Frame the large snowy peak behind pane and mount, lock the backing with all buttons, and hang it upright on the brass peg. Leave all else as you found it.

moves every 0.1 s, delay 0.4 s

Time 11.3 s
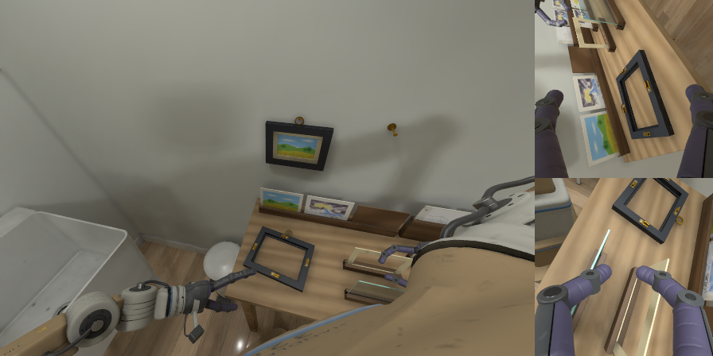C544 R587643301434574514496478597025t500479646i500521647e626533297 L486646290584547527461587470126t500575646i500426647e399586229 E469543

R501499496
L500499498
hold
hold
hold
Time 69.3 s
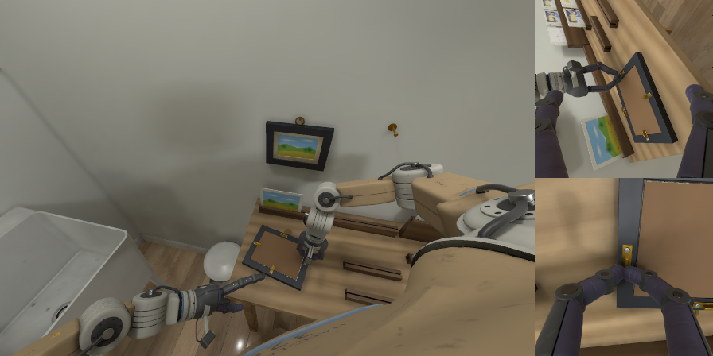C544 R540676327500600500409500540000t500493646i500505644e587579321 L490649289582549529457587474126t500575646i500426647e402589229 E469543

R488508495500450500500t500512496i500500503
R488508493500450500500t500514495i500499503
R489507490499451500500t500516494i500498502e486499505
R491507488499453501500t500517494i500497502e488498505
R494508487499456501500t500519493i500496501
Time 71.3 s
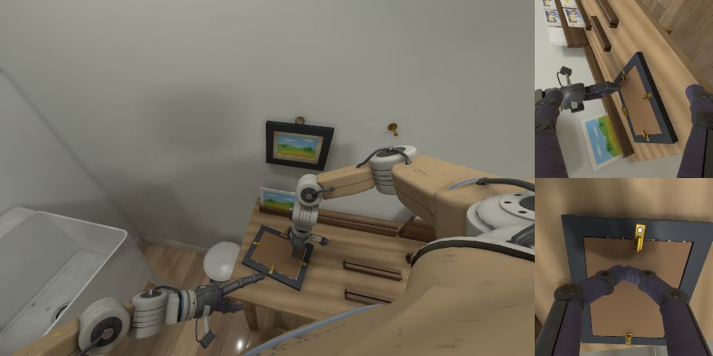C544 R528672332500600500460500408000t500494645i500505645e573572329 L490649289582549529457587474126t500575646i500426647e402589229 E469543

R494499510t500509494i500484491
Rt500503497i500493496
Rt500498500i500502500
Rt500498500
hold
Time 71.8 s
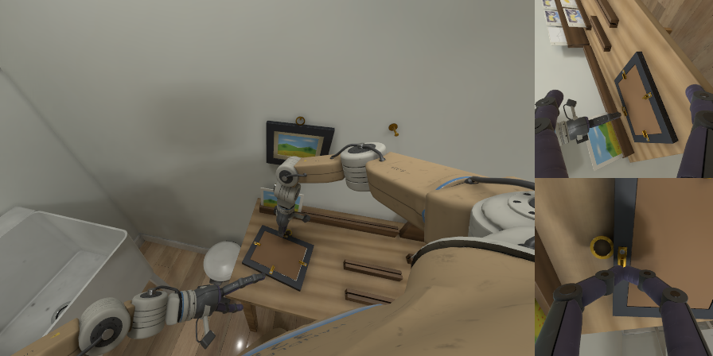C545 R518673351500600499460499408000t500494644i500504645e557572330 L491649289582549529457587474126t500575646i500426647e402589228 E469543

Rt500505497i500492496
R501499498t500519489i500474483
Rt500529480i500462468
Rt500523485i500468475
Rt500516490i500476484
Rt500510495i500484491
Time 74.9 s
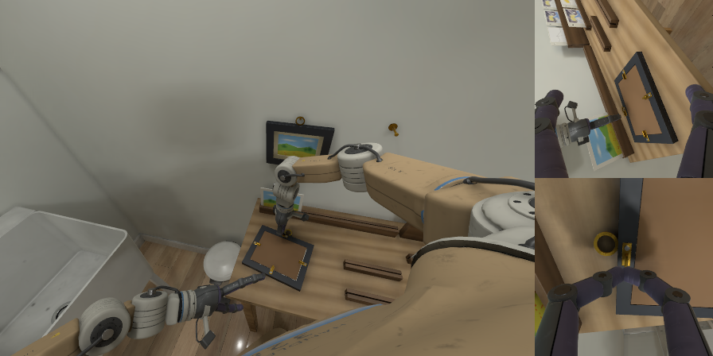C545 R518674352500600500460500408000t500493641i500504643e556572330 L491649289582549529457587474126t500575646i500426647e402589228 E469543

R499508492500476500500t500503499i500501503
R499507489499463500500t500517491i500487493
R501505487500454500500t500519491i500488495e498494503
R503505485500451500500t500519492i500489496
R506504485499450500500t500519493i500488497
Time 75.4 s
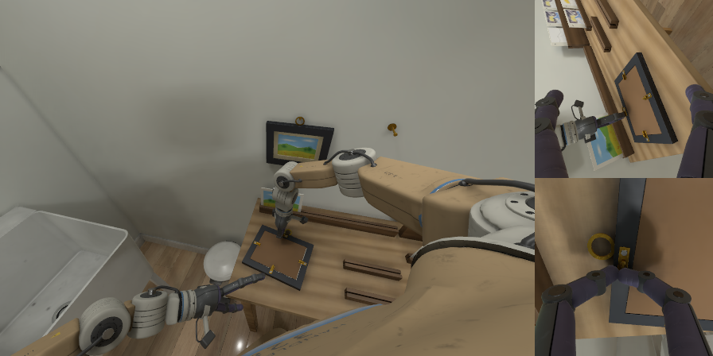C544 R517678352500600501470501405000t500487643i500500639e554574329 L490649290582549529457587475126t500575646i500426647e402589230 E469543

R508504486499451499500t500516495i500492500
R510505488499453499500t500513497i500496502
R512506490499455499500t500509498i500502504
R513506491499458498500t500508499i500504505
R511506493499473498500t500510497i500503504
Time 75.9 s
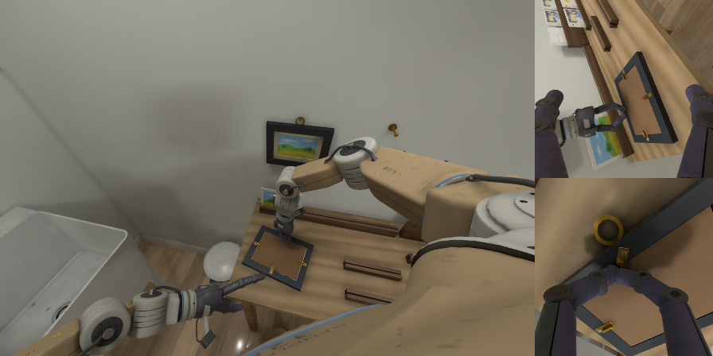C544 R518678347499600501552502415000t500488644i500497638e555570331 L491649289582549529457587475126t500575646i500426647e402589229 E469543

R506506495i500503504
R502501496499501499500t500509497i500506505
R499494498499506499500t500504498i500512507
R499489498499505499500t500499499i500517507
R500486499500502499500t500497500i500515505
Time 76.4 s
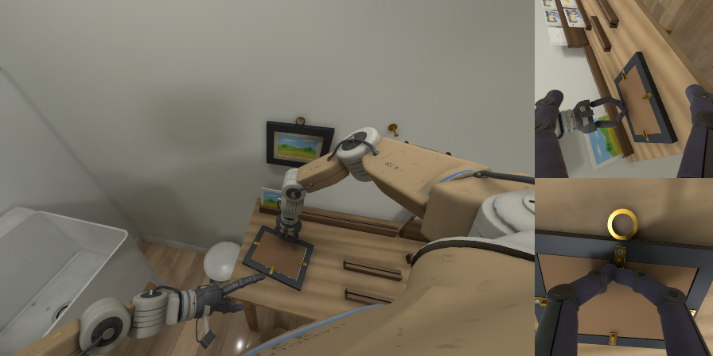C544 R521678344499600501594502465000t500486647i500496639e557565333 L491649289582549529457587475126t500575646i500426647e403589229 E469543

R501489502504501498500t500484501i500521502
R502494506510500496500t500485501i500517501
R504498510515500493500i500513500
R505499513518500491500
R506499514519500491500
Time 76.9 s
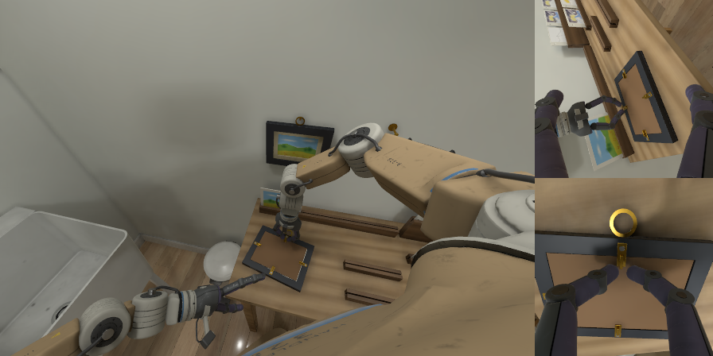C545 R521674344500600501591500459010t500485646i500512646e557563333 L491649289582549529457587474126t500575646i500426647e402589228 E469543

R506499514519500491500t500500499
R505498511516500493500
R503498507512500495500e491514493
R502499504507500497500e498511495
hold
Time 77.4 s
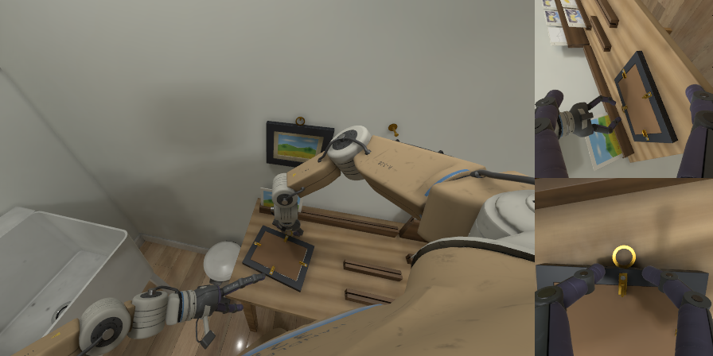C545 R524673352514594530591500459039t500472647i500528647e551564332 L491649289582549529457587474126t500575646i500426647e402589228 E469543

hold
hold
R501508498 L492497490501497500500t500489500i500511500
R502517497 L483495480503492500500t500488500i500512500
R499517491500501500500 L474493469505486500500t500489500i500511500
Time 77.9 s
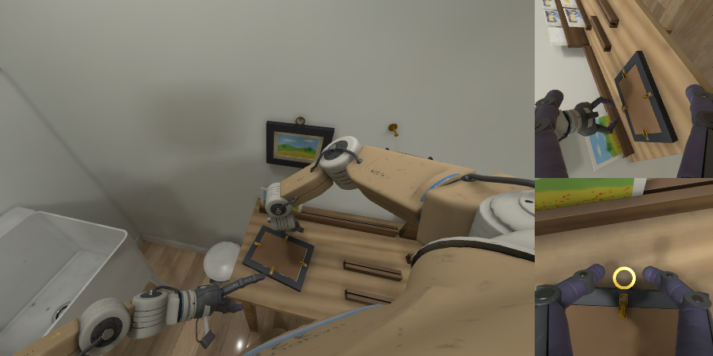C545 R525673356519588544591500459039t500472646i500528647e547569329 L491649289582549529457587474126t500575646i500426647e402589228 E469543

R495511485 L468492461505483500500t500492499i500510499
R492505477501498500500 L462492456506480500500t500494500i500511500
R490501470501495500500 L460492452507478500500t500495500i500511500e482492423
R488499465500494500500 L460493451508478500500t500494500i500512500
R488499464499494500500 L460494451508478500500t500493500i500512500
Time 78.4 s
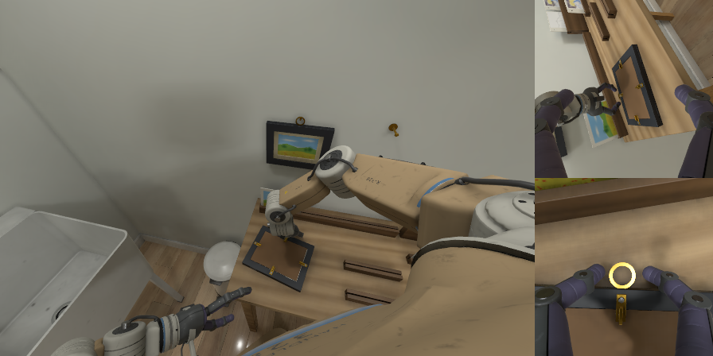C545 R525680353520588543591500458039t500472646i500528647e545573327 L482647279576548544461588472107t500562646i500438647e395590215 E469543

R487500463499493500500 L460496451507477500500t500492500i500512500
R487500463500493500500t500500501 L460497450508476500500t500492500i500512500
R488499464500494500500 L461498450508477501500t500492500i500512500
R489499466500494499500 L462499450508477501500t500492500i500512500
R491500472500495499500t500499500 L462500450508476500500t500492500i500506500
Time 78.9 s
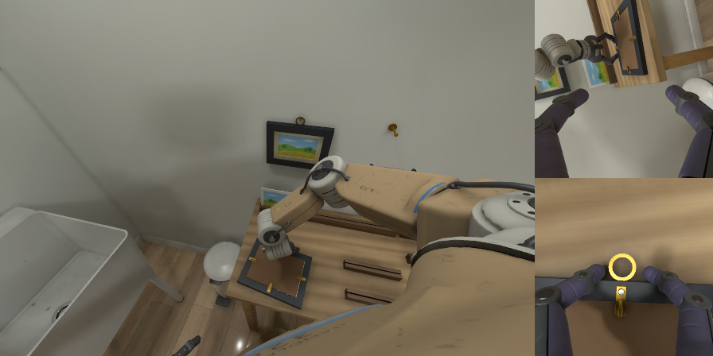C544 R519681338516588545594500467039t500472646i500528647e541577324 L459644255552541575472591469079t500552646i500456647e387585176 E469543

R494500479500496500500 L463500449508476501500t500489500i500505500e523506476
R497499489 L465499451508476501500t500488500i500504500e529508475
R500498497 L464499450508476501500t500492500i500501500e539507469
R502489505 L465499450508476501500t500492498i500516496e547504466
R503478509500500501500 L465499450508476501500t500496500i500501500e555502466
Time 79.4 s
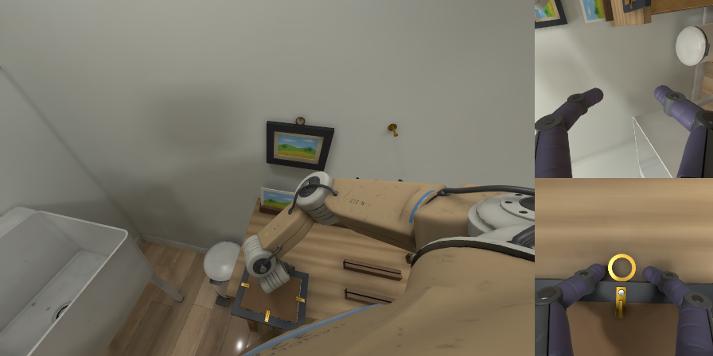C544 R512681321511587547597500477040t500471646i500528647e533583317 L436643229514531594485595472052t500539646i500470647e393579153 E469543

R504465510497499504500t500501500e510473524 L463500450507476501500t500489498i500515496e562501469
R504455508494498510500e524462534 L463500450507476501500t500500501i500494502e565502478
R504447500488496519500 L462500449507475501500e566506489
R502443491483494527500 L464500451506476501500e561510499
R500440486481494530500 L465500451506476500500i500496500e554512507
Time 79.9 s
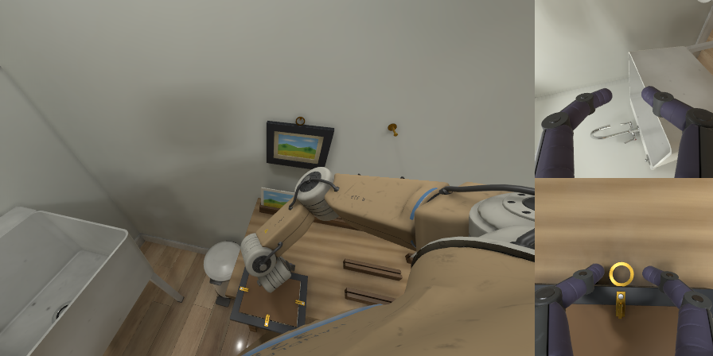C544 R512674321509588547598502479040t500471646i500528647e533581319 L415643203474517595494598481031t500527645i500479645e414581138 E469543

R499440486482494530500 L466500451506476500500e543514513
R496443488484494530500 L468501454506478500500e530515516
R496449490486494528500 L470501458505480500500
R496459493489495522500 L475501467504484500500
R497471496492496515500 L483502477503488499500
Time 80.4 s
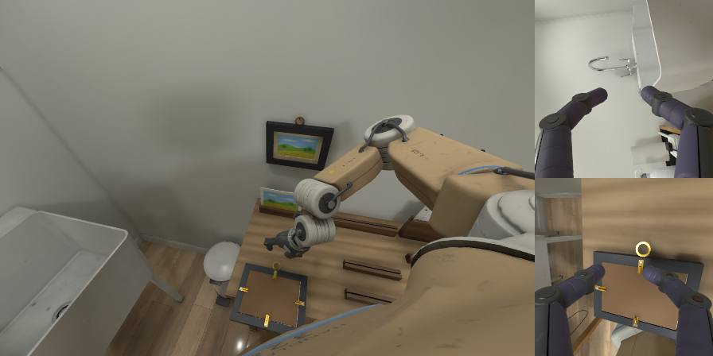C544 R512645318467592521591536481039t500472646i500528647e569559335 L392643176436505577499600492035t500527646i500475647e445584133 E469543

R498485498495498508500 L491502488502493499500
hold
hold
hold
hold
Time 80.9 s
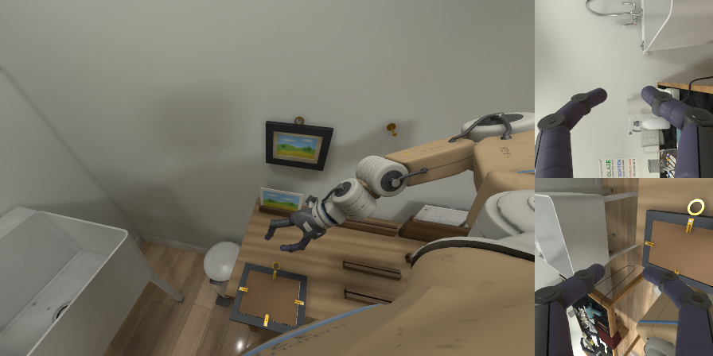C544 R509624314434575500574564478039t500472646i500528647e606550322 L378643158418500557500600500036t500527646i500474646e453591140 E469543

hold
hold
R499499501 L500500501
hold
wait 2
B500499499
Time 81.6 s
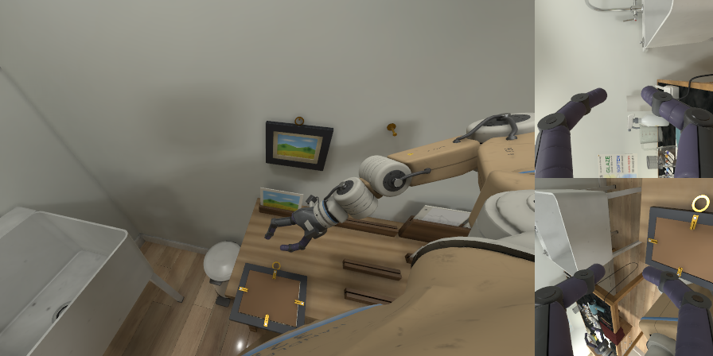C544 R509623313433574499573565477039t500472646i500528647e608550321 L378643158417500556500600500036t500527646i500474646e453592140 E469543

B499496497
B498491493
B497486489
B496481485
B494477482
B493472478
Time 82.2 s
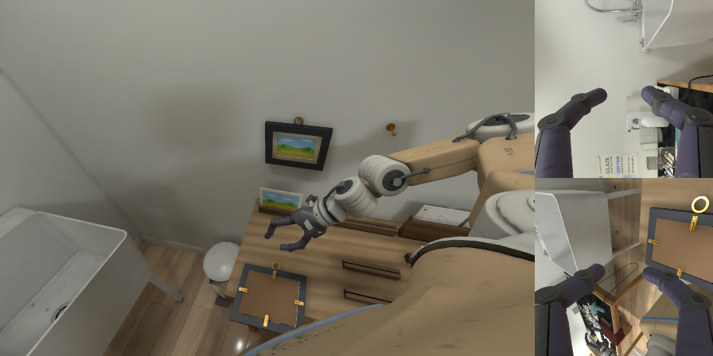C544 R509623314433575499573565477039t500472646i500528647e608550321 L378643158417500556500600500036t500527646i500474646e454592141 E469543

B492468475
B491463471
B490459468
B489456465
B488453463
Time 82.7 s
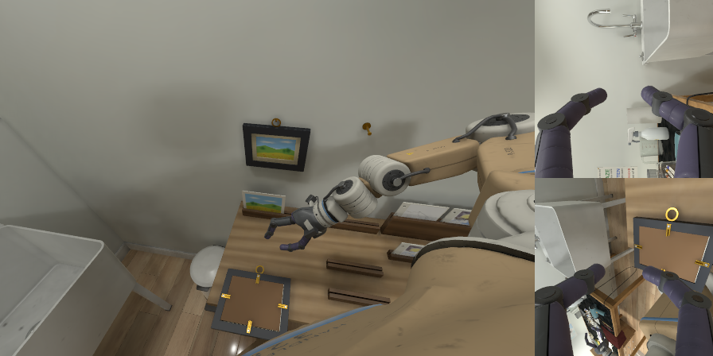C544 R509623314433575499573565477039t500472646i500528647e608550321 L378643158417500556500600500036t500527646i500474646e454592140 E469543

L501499499 B487451461
B487449460
R501499499 B487447458
B486444456
B485443455
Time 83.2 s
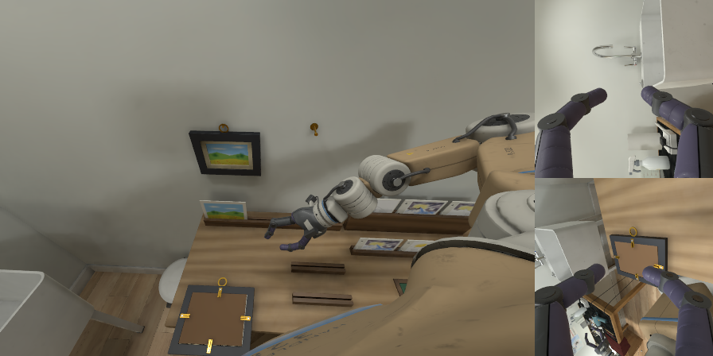C544 R509623314433575499573565477039t500472646i500528647e608550321 L378643158417500556500600500036t500527646i500474646e454592140 E469543

B485443455
B485443455
B485443455
B486446457
B485445456
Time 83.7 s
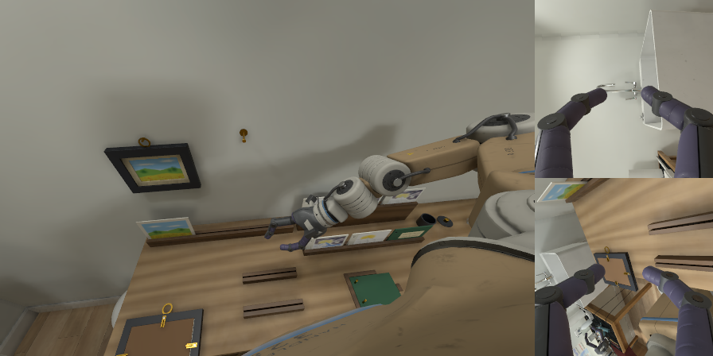C544 R509623314433575499573565477039t500472646i500528647e608550320 L378643158417500556500600500036t500527646i500474646e454592140 E469543

B486447458
B487449460
B488452462
B488454464
B489457466
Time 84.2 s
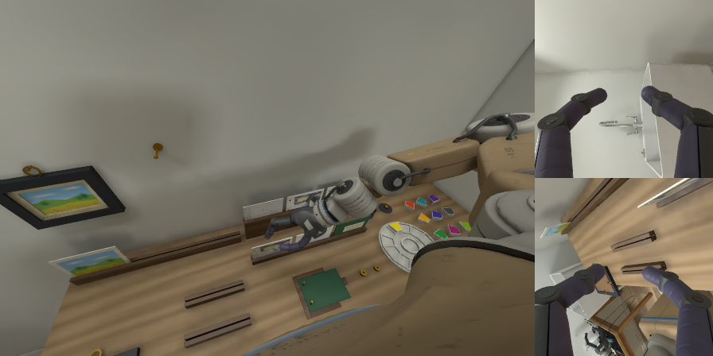C544 R509623314433574498573565477039t500472646i500528647e608550320 L378643158417500556500600500036t500527646i500474646e453592140 E469543

B490462470
B491464472
B493469475
B494473478
B495478483
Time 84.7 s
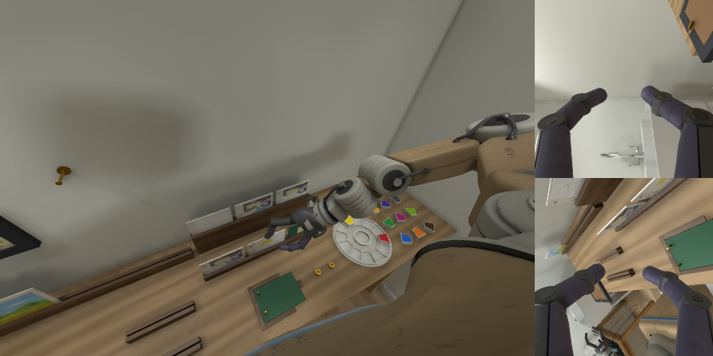C544 R509623314433574499573565477039t500472646i500528647e607550320 L378643158417500555500600500036t500527646i500474646e453592140 E469543

B496482487
B497487490
B498492493
hold
hold
